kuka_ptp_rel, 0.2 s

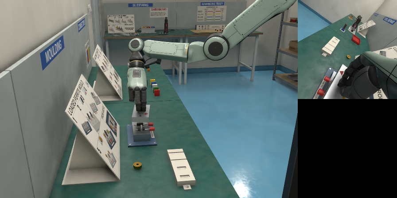R joints 25 40 54 36 -102 -101, 654 -146 137, 0 0 -100, 17 99 0, 16, tips 20 38 149, 30 73 150, 8 73 150, -13 51 67. Torso joints 758. Base. Camera 782 981 597, -13 -93 -35, -99 15 -1

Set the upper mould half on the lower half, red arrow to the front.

PTP_REL {A1 -1.08, A2 3.08, A3 -6.39, A4 -1.11, A5 -0.09, A6 -5.96}
GRIP(0.9)
